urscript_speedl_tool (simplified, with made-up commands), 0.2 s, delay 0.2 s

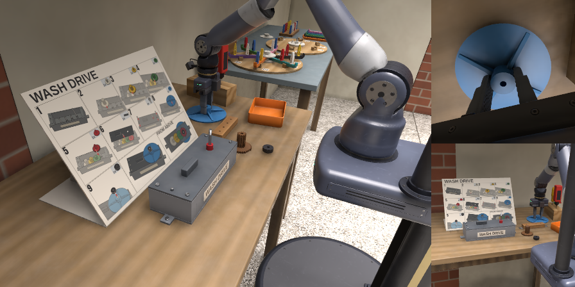R -12 468 1030, 1 100 0, 43 0 90, 33. Base. Camera 493, 2 51 86, 100 -4 0

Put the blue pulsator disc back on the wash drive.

speedl(in_tool([-0.056, -0.057, -0.147, -0.01, 0.00, 0.19]), a=5)
rq_move(255)
set_base([0.000, 0.000, 0.00])
